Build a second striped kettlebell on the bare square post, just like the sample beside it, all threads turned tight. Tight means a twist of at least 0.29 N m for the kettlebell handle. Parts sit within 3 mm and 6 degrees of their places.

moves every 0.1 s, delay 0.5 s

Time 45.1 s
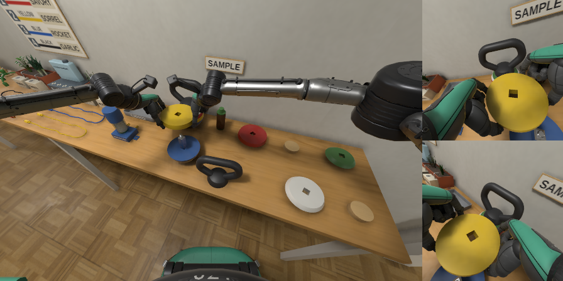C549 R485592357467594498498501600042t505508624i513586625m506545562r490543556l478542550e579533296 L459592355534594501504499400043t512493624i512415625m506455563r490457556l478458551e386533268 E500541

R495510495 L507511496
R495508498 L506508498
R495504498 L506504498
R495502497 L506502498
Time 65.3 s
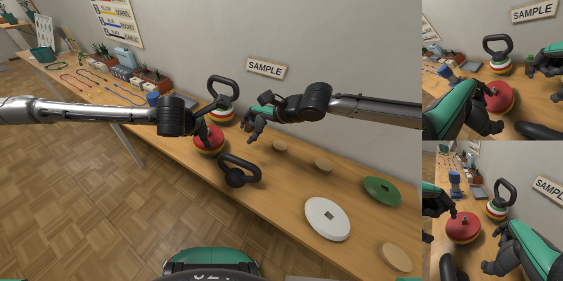C549 R533589337467594494483501599039t515510624i515584625m506543574r490540566l479539560e622532263 L500589331534594505517500401039t515490624i514416625m506457574r490460566l479461560e405532286 E500541

B471473429
R500499499 B473475433
B477478441
B481481451
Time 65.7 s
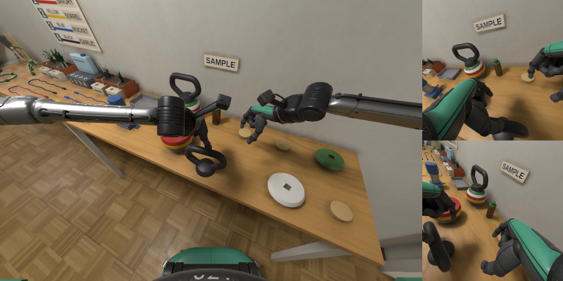C549 R533589337466594494483500599039t515510624i515584625m506544574r490540566l479539560e620533263 L500589331534594506517500401039t515490624i514416625m506457574r490460566l479461560e404532287 E500541

B486486464
B492492478
hold
hold
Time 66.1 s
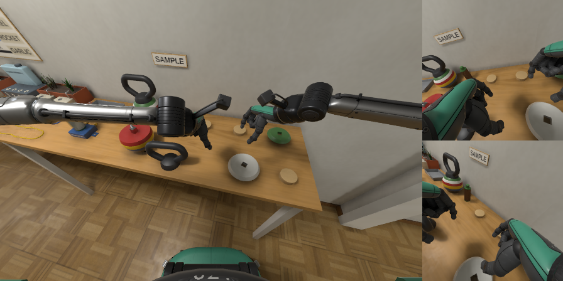C549 R532589337466594494483500599039t515510624i515584625m506543574r490540566l479539560e620533264 L500589332533594506517500401039t515490624i514416625m506457574r490460566l479461560e404532288 E500541

hold
hold
hold
hold
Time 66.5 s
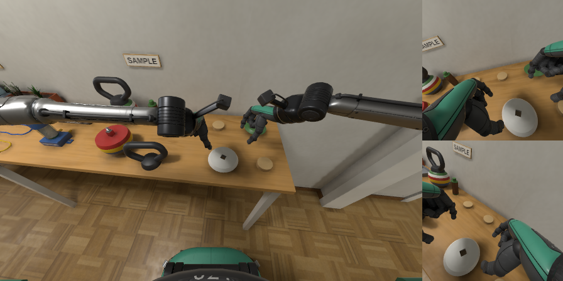C549 R532589337466594494483500599039t515510624i515584625m506543574r490540566l479539560e620533264 L500589332533594506517500401039t515490624i514416625m506457574r490460566l479461560e404532288 E500541

hold
hold
R499507500 L499507500
R500515500 L500515500
